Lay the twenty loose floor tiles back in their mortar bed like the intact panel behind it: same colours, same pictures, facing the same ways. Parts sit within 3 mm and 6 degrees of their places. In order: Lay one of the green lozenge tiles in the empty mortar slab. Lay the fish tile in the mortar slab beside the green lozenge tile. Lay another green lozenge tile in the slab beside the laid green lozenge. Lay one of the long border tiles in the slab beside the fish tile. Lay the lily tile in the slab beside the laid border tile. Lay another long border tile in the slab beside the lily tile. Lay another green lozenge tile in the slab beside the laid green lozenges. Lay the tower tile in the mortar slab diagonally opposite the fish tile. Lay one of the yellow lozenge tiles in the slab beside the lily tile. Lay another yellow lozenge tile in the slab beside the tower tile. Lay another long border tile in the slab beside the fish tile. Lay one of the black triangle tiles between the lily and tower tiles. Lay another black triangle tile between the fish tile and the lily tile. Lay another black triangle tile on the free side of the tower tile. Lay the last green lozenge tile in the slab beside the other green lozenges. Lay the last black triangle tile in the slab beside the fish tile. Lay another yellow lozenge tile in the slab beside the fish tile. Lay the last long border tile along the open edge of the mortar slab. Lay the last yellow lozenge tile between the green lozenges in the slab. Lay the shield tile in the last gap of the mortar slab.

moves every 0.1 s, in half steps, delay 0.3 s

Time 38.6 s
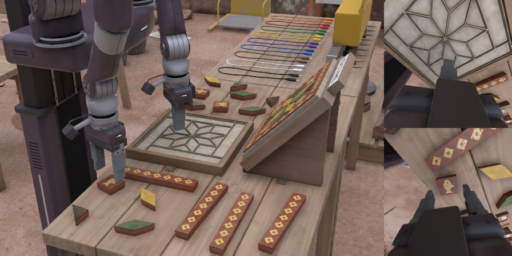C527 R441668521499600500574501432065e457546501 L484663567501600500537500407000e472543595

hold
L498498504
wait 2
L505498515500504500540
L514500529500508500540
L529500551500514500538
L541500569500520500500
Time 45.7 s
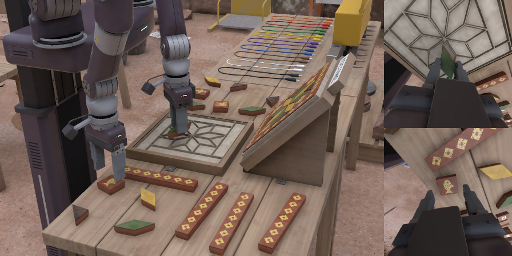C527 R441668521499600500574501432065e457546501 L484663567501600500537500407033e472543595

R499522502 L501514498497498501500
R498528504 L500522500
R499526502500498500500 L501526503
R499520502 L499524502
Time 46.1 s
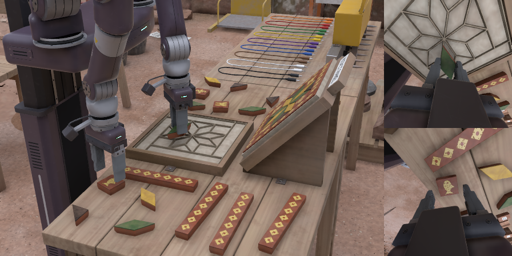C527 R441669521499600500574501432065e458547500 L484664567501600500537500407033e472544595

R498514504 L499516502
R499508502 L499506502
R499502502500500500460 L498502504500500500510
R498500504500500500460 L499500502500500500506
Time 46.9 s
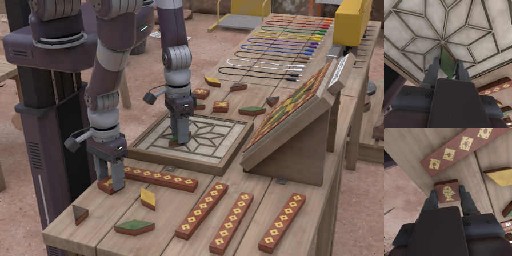C527 R441676521499600501574501433048e458554499 L485670567500600499538499407039e473549593

R500470504500502500500 L500472504
R504460512498506499500 L500470515500502500500
R509458519498512499500 L502476527500504500500
R509472515e511476520 L502486522e508480497
R503488508e498486510
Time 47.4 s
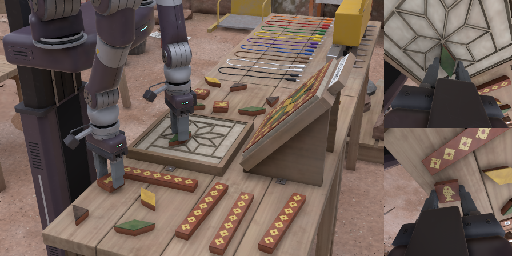C527 R441673521499600501574502433048e458551500 L485667567500600499538499407039e473547594

hold
hold
hold
hold
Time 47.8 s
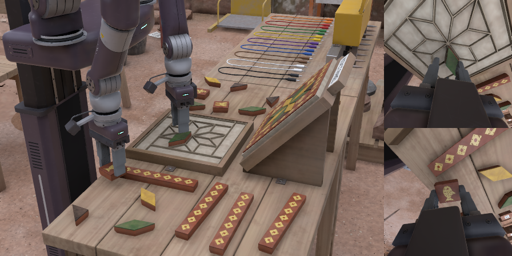C527 R443667524499600500570501429048e460545504 L485664570500600499536499407039e474542595

Re498500499 L499498502e538470414
Re499500502 Le542468403
R505494509500508500500 L499500517500502500511
R519480527501522498500 L503498545500506500500
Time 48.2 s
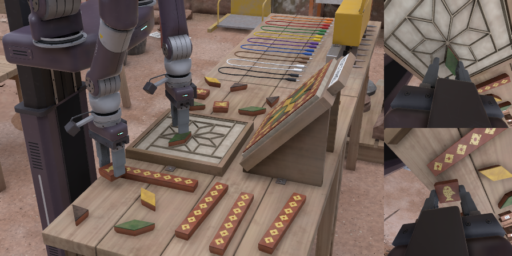C527 R442667523499600500570501429048e460545504 L485664570500600499536499407039e473543595

R528472553501536498500 L510498575500510500500
R536474569500544500500 L512498598500512500500
R543484574502550501500 L514504607500512500500
R546490573503552499500 L514506607501514498500
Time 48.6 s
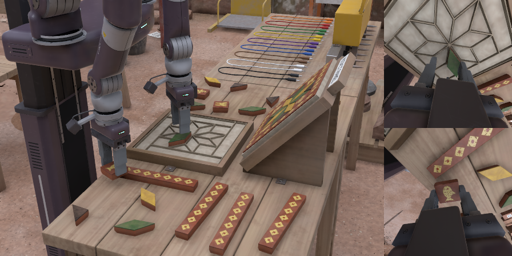C527 R444666525499600500565501424048e463544507 L485665573500600500534500406050e480538584

R544494572503554499500 L513508605501514498500
R544498572503554499500 L512508607503514499500
R547502575500556500500 L512508609503514499500
R547502580500558500500 L514508607501514498500
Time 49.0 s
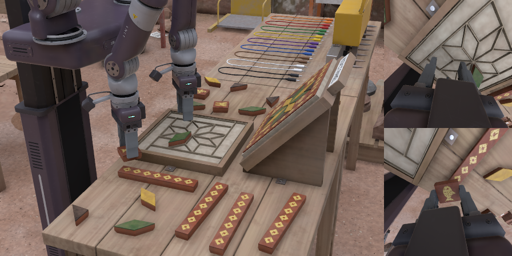C527 R452662539499600500536501407048e476540528 L489665594500600499526499403050e489538593

R547502580502558501500 L514506603500512500500
R546502573503554499500 L511504593502512501500
R537500558502544501500 L507502577503510499500
R526498543500532500500 L507500552503508499500
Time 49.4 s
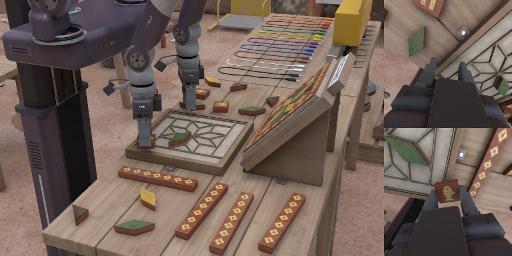C527 R462663554498600500496500400048e483539553 L492667616500600500516499401050e503542608

R515498526501520498500 L503498529
L502498512
hold
hold
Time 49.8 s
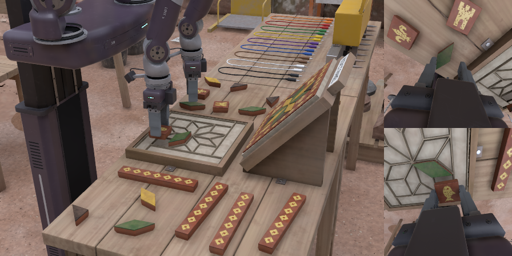C527 R470663567498600500465499406048e483537568 L494668633500600499509499400050e512544627

hold
hold
hold
hold
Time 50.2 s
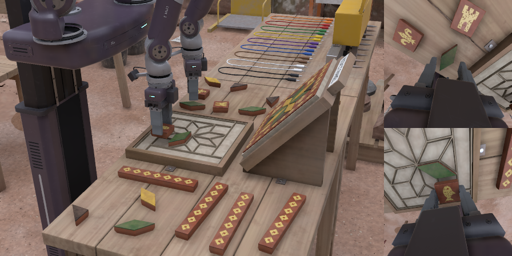C527 R471663568499600500462500408048e483537569 L494668634500600500508500400050e513544629

hold
R497506497 L496510500
R495514496500502500500 L496522500501498498500e510530497
R496524498 L496528500501496498500e516536493
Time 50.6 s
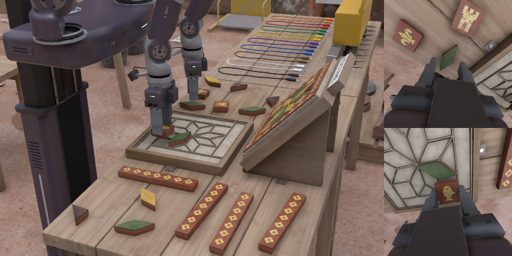C527 R471663568499600500462500408048e483537569 L494668634500600500508500400050e513544629

R498528499 L496526500
R498524499 L496522500
R497516501 L496516500
R497508501 L496508498
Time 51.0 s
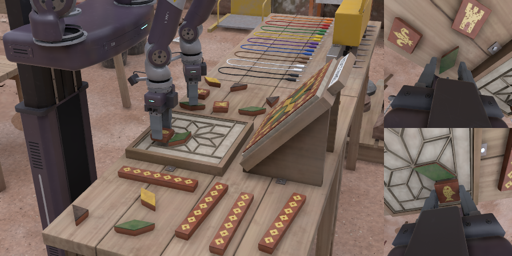C527 R471667567499600500461500408048e484540569 L494673634500600501510501400050e514549628

R496502498500500500510 L498502499498498499460
R496500498500500500506 L498500499500498500460
R498500499 L498498499500500500460
L498498499500500500490
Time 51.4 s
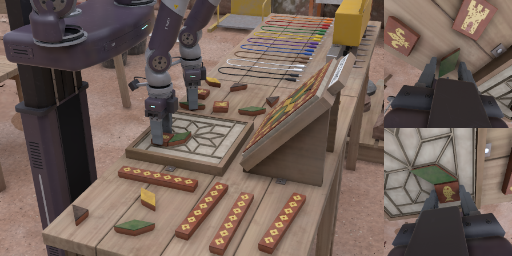C527 R471670567499600500461500408048e485545569 L494676634501600501510501400050e515553628

R498496499 L497496501500500500490
R498486499 L497486501500500500490
R496474498 L499472497
R495470491 L501460483500504500500
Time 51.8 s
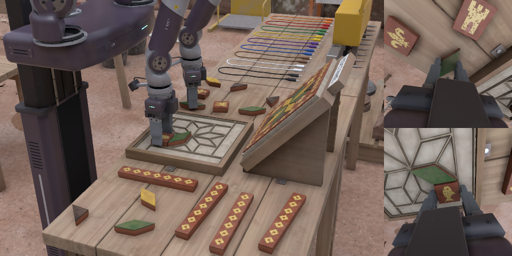C527 R470670567499600500461500408054e485545569 L494676634500600500511500401033e515553628

R493474484 L501458472500506500500
R495484487e495488485 L501472477e498472469
R496494494 L500488489500502500500
Re510500497 Le531510487
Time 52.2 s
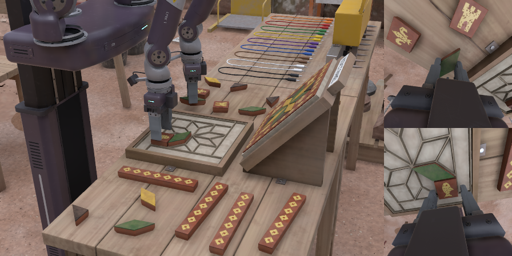C527 R470666566499600500461500408054e484540568 L494670633500600500509500400033e514548627

Le537516485
L497498501
hold
hold
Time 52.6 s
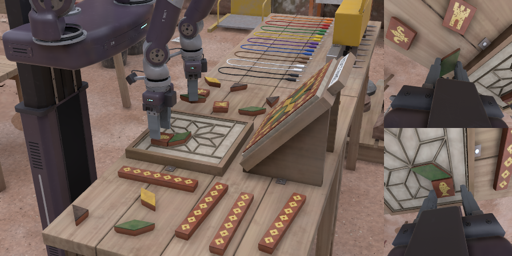C527 R470664565499600500461500408054e483539566 L494668630500600501507501400033e515545622

R495498491500500500493 L499494487500504500500
R492496473 L505482452500510500500
R485496453 L510474418500518500500
R479500435 L511476388500524500500
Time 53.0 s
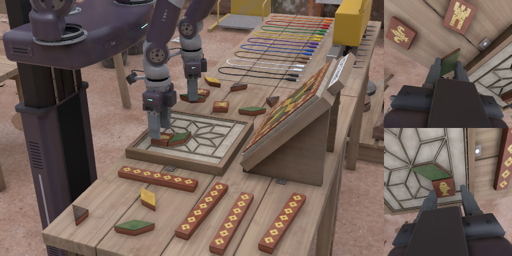C527 R470664565499600500461500408054e484539567 L494667630500600500507500400033e518546621

R476502427 L513484373498526499500
R474504427500498500500 L515490370498528499500
R477504430 L516496372498528499500
R478504428 L516500372497528501500
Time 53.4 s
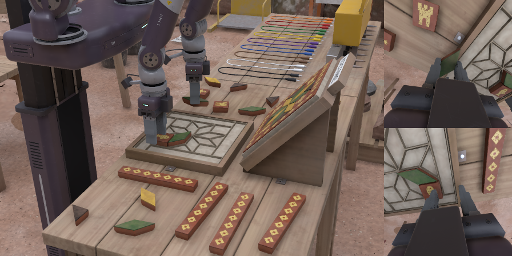C527 R467664555499600501461501408047e484539556 L496663612501600501494501400033e508539606

R480502438 L514500387497524501500
R485502457 L510498422500518500500
R491500475 L506498453498510499500
R493498484 L504498469498508499500
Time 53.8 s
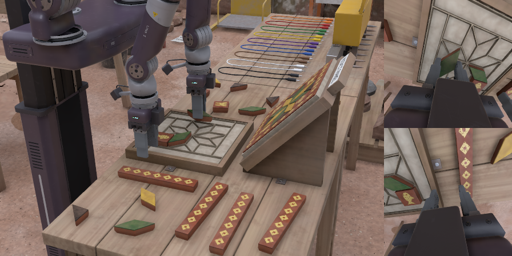C527 R462665540499600502462501408047e480540535 L499663586501600500475500403033e496536591

R495498487 L504498474500506500500
R495500485498500499500 L505498472501506498500
R493500484 L503500471501506498500
R492498484 L501500470500508500500
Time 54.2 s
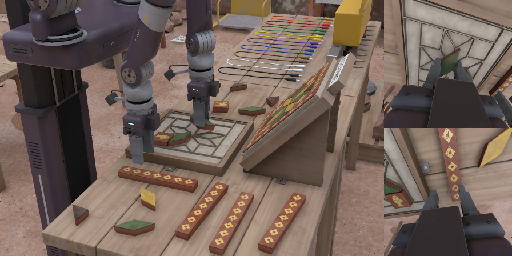C527 R460665535499600502462501408047e476541527 L500663575500600499467500406033e492537587

R492498484 L502498468498508499500
R496498490 L503496477
hold
R499498502 L499498502
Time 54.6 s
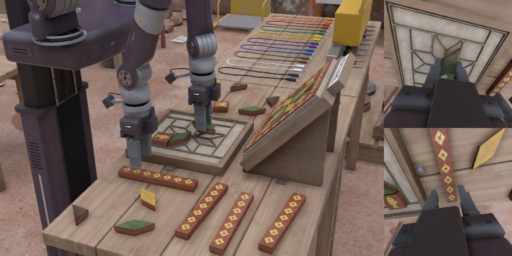C527 R459666531499600501462501408047e474541523 L501663569501600500462500407033e491538584

hold
hold
hold
hold
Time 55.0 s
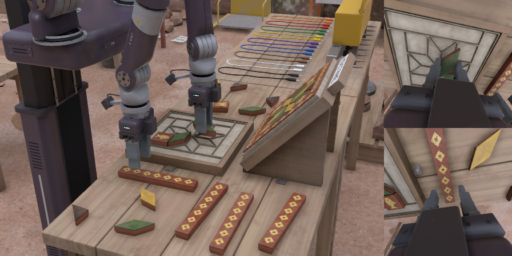C527 R459666530499600501462501408047e473540521 L501663566501600499461500408033e490538583

R500498504 L498498504
hold
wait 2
R518514494 L499506502502500501500
R537528489 L498516504504500502500
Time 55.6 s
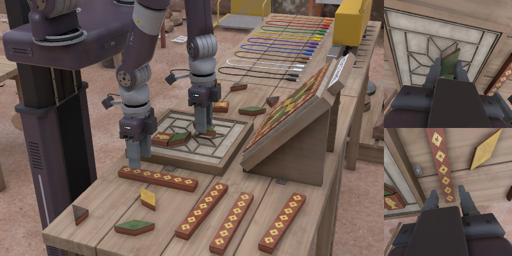C527 R459666530499600501462501408047e473540521 L501663567501600499461500408033e490538584

R547538487 L499524502
R542538487 L499528502
R527530492 L499524502
R512518496 L498518504
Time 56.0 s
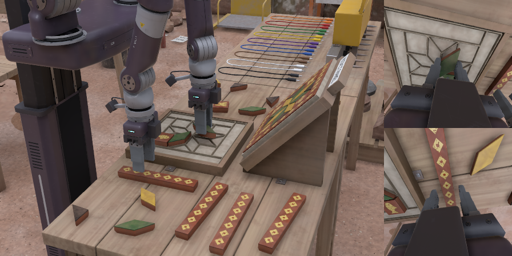C527 R462669529499600501462501408047e475543521 L501664567501600501461501408033e490540583

R502508501 L498508504
R499502502499500497460 L498502504500500500510
R499500502498500499460 L498500504500500500506
R499498502500500500461 L499500502
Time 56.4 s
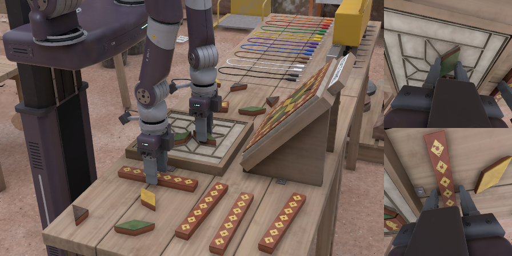C527 R469675527499600501462501408047e477549522 L501670567500600501461501408033e491545582

hold
R499496502 L499496502
R499484502 L499484502
R498470504 L498472504
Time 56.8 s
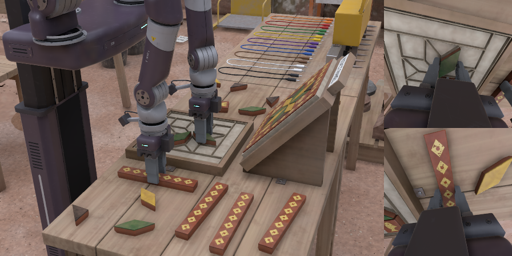C527 R469676527499600501462501408031e477549522 L501670567501600501461501408039e491546582

R498458504 L498470516
R498452504 L498474536500500500526
R501454507 L499484560
R506460511 L500492580
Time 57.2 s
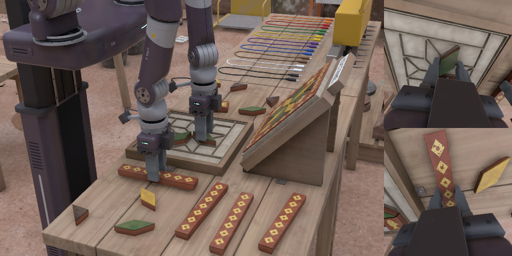C527 R469673526499600501462501408031e477547522 L502668567501600501461501408039e491543582

R511466520 L498498599499502502500
R515470526 L497502613
R519476532 L497506624
R521482539e508488523 L495506628e481510620
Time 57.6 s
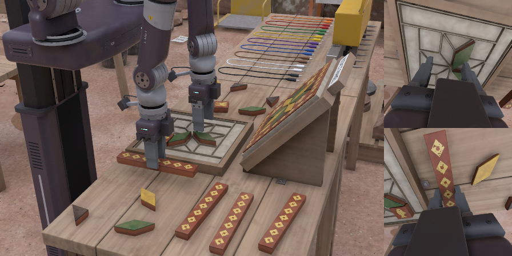C527 R469665527499600501462501408031e475538524 L501664578501600501461501408065e493538587

R524488542 L496506626
R524494540 L498506625
R527498539 L498506625
R523504538 L499506623502502501500
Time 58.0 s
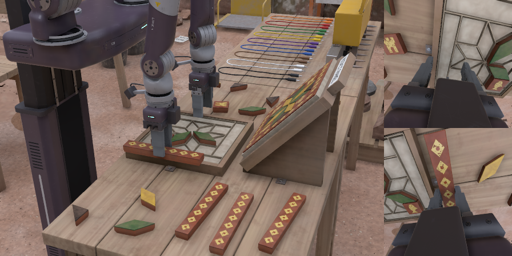C527 R474660533499600501462501408031e477533532 L501665602500600500460500408065e495539607

R523508538 L499506623
R523510538 L498504625
R520508534500502500500 L500502617
R518506529 L500500604503500499500
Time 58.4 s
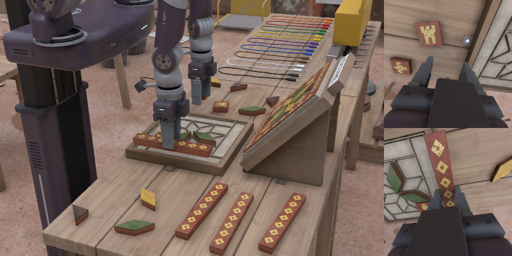C527 R479660541499600501462500408031e480533541 L501667628499600499460499408065e493540631

R512504522 L500500578
R507502514 L501498550503500499500
R502500505 L501498524
L501498509
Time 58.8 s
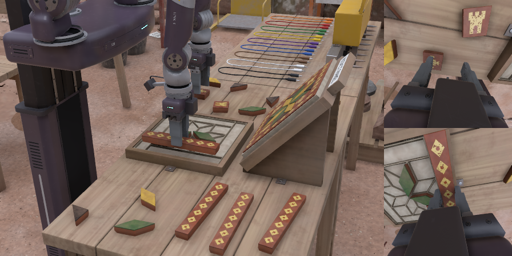C527 R484662549499600500461500408031e483535548 L501668652499600499459499409065e493541651

hold
hold
hold
hold
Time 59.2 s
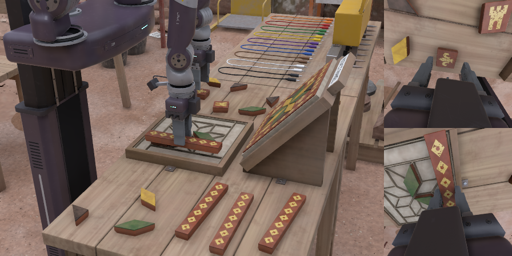C527 R485663550499600501461500408031e484536550 L501668659500600500459500409065e493542656

hold
R497498497 L499496497
hold
L498498499
hold
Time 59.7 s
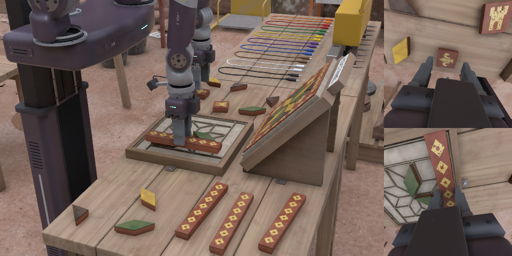C527 R485663550499600501461500408031e484536550 L501668659500600500459500409065e492542656

hold
hold
hold
hold
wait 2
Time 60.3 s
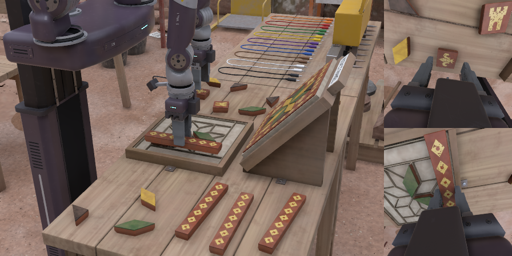C527 R485663550499600501461500408031e484536550 L501668658500600500459500409065e492542656

hold
R497506501 L497510503
R497514501 L496522505
R498524499501498498500 L496528505501498498500
R498528499 L495528502
R498524499 L495522502
R498516499 L495516502e518516508
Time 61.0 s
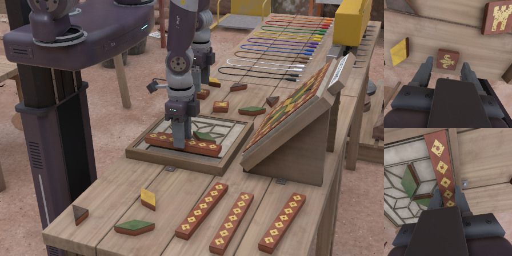C527 R485666550499600501461500408031e484538550 L501671659500600500460500409065e492544656

L497508501e517508505
R497502501500500500510 L498502499503500497460e515502500
R498502499500500500505 L497500501503500497460e512500498
L497500501502500501460
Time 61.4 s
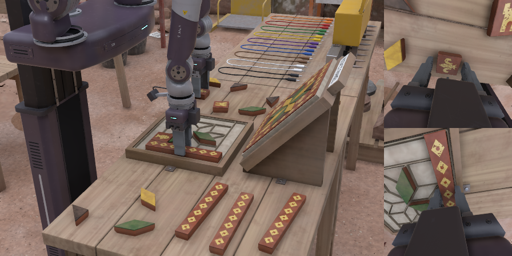C527 R485671550500600501462501408031e486543549 L501676660499600499460499408065e493549657

L498498499500500500490
R497496501 L498496499500500500490
R497484501 L498484499500500500490
R497472497 L497472497
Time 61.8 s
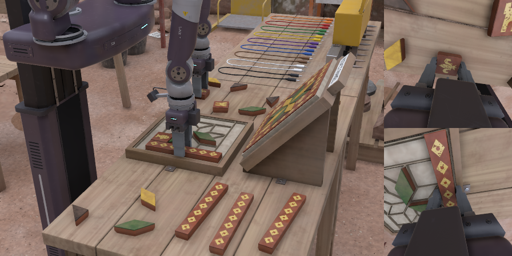C527 R485671550499600501462501408036e486544549 L501676660500600500460500408048e495549658

R500468489500494500500 L498460484500506500500
R503474482500490500500 L498456473501512498500
R502486484500492500500 L498470478500510500500
R499494491
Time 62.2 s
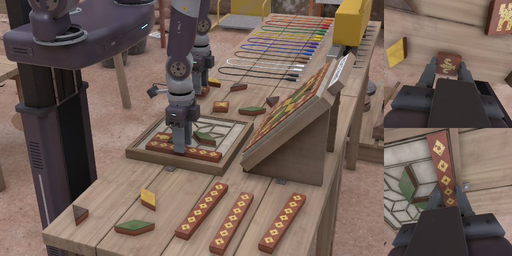C527 R485667550500600501462501408036e486541549 L501672659500600500460500408048e495547657

hold
R499498502
Re498500499 Le524498505
R500498489500494500511 L498492484501506498500
